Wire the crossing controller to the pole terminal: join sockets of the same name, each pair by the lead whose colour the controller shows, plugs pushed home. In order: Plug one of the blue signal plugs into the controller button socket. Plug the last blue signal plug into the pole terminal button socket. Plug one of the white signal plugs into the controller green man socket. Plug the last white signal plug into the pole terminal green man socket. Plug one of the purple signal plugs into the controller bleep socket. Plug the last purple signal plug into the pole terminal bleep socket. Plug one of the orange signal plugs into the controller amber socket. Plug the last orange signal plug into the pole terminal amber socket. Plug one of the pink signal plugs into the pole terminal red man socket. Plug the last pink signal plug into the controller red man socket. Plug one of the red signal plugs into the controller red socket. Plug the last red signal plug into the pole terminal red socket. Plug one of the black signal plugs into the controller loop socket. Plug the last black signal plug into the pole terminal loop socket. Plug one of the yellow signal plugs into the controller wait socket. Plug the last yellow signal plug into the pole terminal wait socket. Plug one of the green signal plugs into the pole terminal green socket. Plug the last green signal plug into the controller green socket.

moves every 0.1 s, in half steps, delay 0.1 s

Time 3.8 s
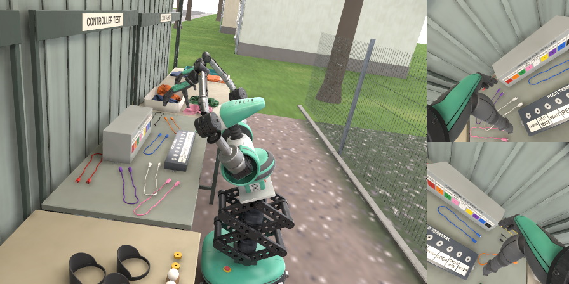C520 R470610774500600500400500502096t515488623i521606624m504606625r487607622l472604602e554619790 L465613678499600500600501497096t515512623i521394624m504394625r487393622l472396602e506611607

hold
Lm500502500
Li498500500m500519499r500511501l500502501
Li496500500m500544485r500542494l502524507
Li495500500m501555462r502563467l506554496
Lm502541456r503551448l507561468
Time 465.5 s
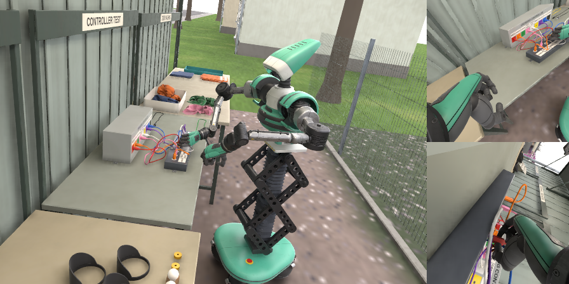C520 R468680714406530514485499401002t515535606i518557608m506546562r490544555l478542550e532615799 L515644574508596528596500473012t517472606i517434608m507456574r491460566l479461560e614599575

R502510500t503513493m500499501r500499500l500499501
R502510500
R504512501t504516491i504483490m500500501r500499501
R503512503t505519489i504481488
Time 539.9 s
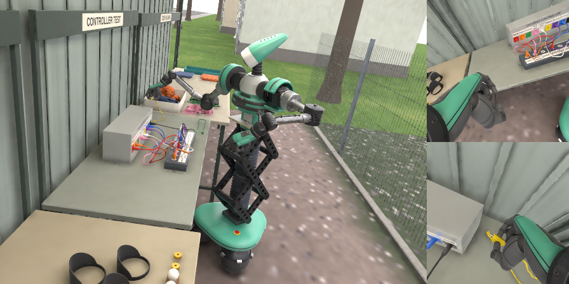C520 R416650813497596473401500510003t519535605i519559607m506546562r490544555l478542550e507650850 L542644616497596529599500512012t517472606i517434608m507456574r491460566l479461560e634599657

B528559465
B531562464
B532565462
B532566461
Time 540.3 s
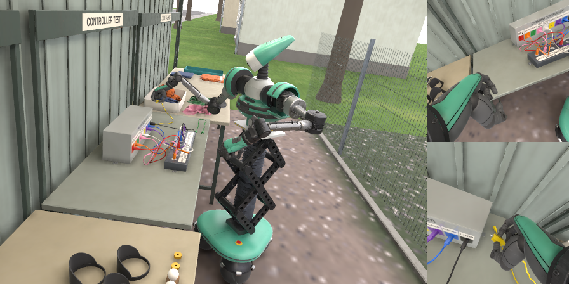C520 R426650802495596473402500520003t519535605i519559607m506546562r490544555l478542550e520650830 L531644593500596529600500501012t517472606i517434608m507456574r491460566l479461560e627599626

B532567461
B532567461
R500500502 B532566461
B531564463
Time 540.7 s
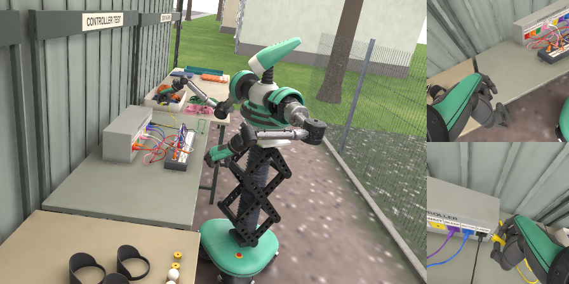C520 R437650787491596474406500533003t519535605i519559607m506546562r490544555l478542550e536650800 L514644566503596529599500489012t517472606i517434608m507456574r491460566l479461560e612599582

B529561465
B527557467
B525552469
B523547472
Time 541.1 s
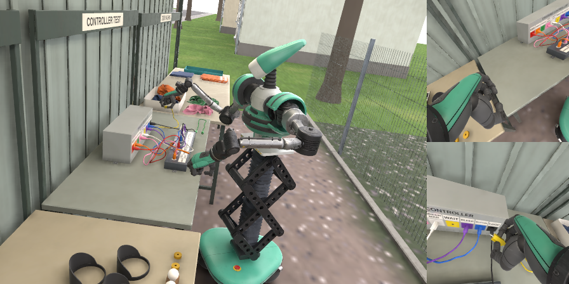C520 R444650774489596475409500542003t519535605i519559607m506546562r490544555l478542550e543650778 L499644546506596529598500479012t517472606i517434608m507456574r491460566l479461560e598599553

B520542475
B517536479
B513529483
B510522487
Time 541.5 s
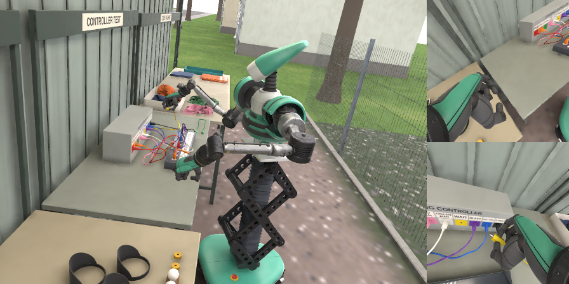C520 R447650766487596476412500548003t519535605i519559607m506546562r490544555l478542550e547650763 L488644535508596528596500473012t517472606i517434608m507456574r491460566l479461560e587599536

B506514492
B503507496
hold
hold
